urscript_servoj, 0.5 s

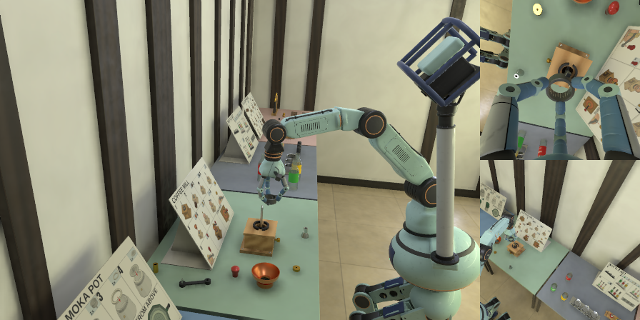R joints -31 30 61 -5 80 30, 501 293 226, -1 0 -100, 100 3 -1, 43, tips 0 -29 146, 25 15 146, -26 16 147. Torso joints 176. Base. Camera 151 1515 855, 34 -87 -36, -93 -37 3
servoj([-0.5407, 0.5265, 1.0676, -0.0926, 1.3899, 0.5163])
rq_move(179)
set_thumb([0.000, -0.029, 0.146])
set_index([0.025, 0.015, 0.146])
set_middle([-0.026, 0.016, 0.147])
set_torso([0.176])
set_base([0.000, 0.000, 0.0000])

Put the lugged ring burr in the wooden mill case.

servoj([-0.4998, 0.6407, 1.0139, -0.0904, 1.3238, 0.3376])
rq_move(205)
set_thumb([0.000, -0.015, 0.142])
set_index([0.010, 0.006, 0.140])
set_middle([-0.010, 0.004, 0.139])
